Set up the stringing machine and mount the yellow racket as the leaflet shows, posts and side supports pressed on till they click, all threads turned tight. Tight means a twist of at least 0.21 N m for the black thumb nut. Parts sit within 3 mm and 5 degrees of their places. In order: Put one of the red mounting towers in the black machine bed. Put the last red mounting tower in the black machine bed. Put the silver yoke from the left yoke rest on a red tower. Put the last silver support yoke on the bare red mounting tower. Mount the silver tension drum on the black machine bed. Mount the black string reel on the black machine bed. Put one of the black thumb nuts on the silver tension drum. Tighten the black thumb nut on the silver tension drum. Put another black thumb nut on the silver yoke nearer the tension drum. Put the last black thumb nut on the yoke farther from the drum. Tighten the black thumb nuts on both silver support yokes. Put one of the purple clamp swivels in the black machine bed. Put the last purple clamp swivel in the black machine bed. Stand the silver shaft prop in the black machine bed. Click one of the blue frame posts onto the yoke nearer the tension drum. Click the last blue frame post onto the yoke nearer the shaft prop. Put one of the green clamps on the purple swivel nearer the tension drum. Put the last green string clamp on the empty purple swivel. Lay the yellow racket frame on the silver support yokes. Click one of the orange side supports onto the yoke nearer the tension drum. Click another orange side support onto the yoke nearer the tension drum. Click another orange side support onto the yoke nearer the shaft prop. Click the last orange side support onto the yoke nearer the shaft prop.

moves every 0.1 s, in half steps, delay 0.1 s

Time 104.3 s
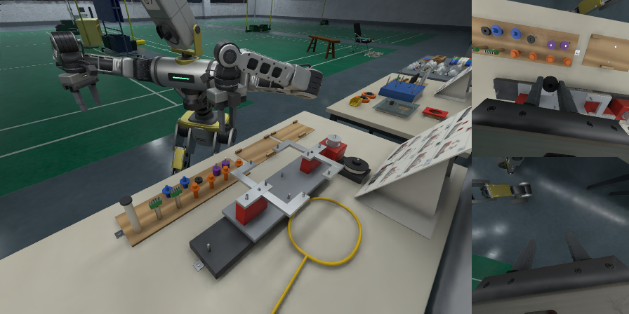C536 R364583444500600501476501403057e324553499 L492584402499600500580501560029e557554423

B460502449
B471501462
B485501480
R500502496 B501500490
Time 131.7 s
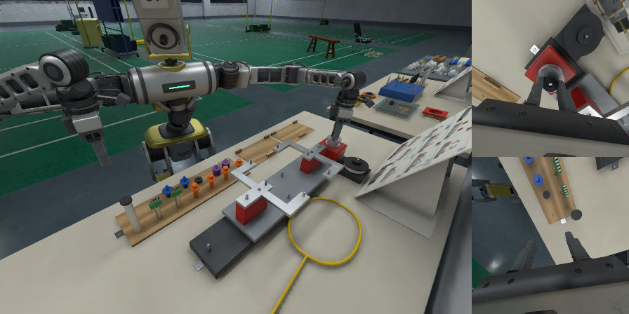C536 R416583359500600500553500415057e349552368 L600610434499600500452500412027e565567495

L500502496498608500500
L500502496498608500500
L500502496498608500500
L500502496498608500500
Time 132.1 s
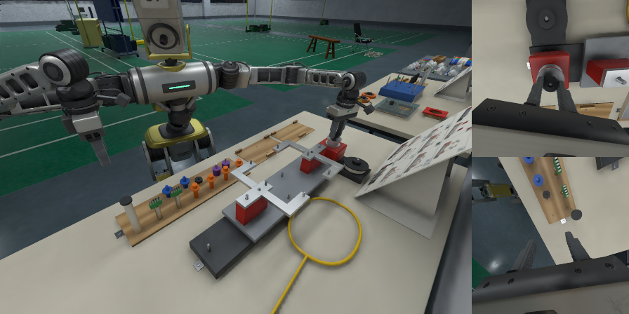C536 R416583359500600500553500415057e349552368 L601610434500600500403500476027e565567495

L500502496498608500500
L498502496498608500500
L498502496498608500500
L498502496498608500500
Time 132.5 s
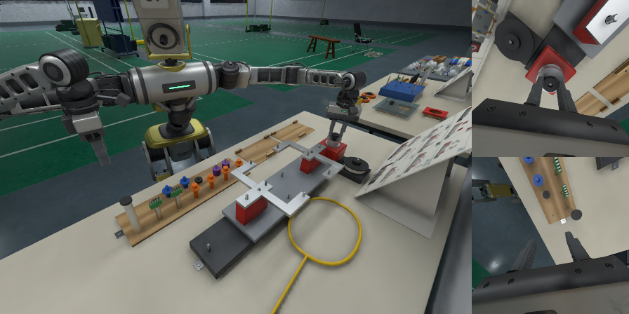C536 R416583359500600500553500415057e349552368 L601610434500600500417500555027e565567495

L498502496498608500500
L498502496498608500500
L496502496498608502500
L496502496498608502500
